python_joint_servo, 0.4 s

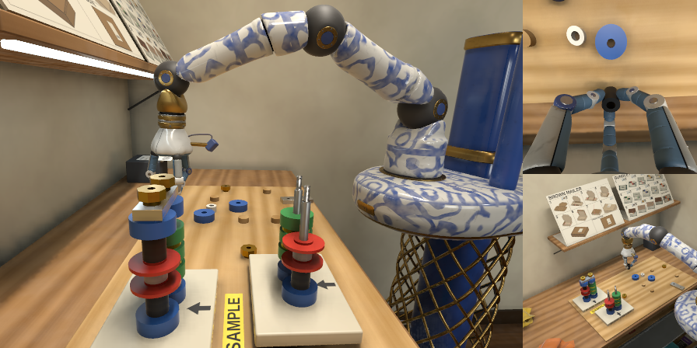R joints -4 59 -30 62 28 64 -65, 660 -114 77, 3 -1 -100, 76 65 1, 20, tips 0 -16 146, 16 10 146, -16 8 146. Torso joints 525. Base. Camera 713 600 300, -35 -91 -25, -94 35 4
arm.servo_j([-0.067, 1.028, -0.517, 1.080, 0.484, 1.112, -1.142])
arm.gripper.move(0.020)
arm.move_thumb(0.000, -0.016, 0.146)
arm.move_index(0.016, 0.010, 0.146)
arm.move_middle(-0.016, 0.008, 0.146)
torso.move(0.525)
base.move(0.000, 0.000, 0.000)

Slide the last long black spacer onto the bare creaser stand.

arm.servo_j([-0.265, 0.873, -0.560, 1.262, 0.461, 1.133, -0.930])
arm.gripper.move(0.005)
arm.move_thumb(0.000, -0.002, 0.139)
arm.move_index(-0.003, -0.002, 0.134)
arm.move_middle(0.004, 0.000, 0.135)
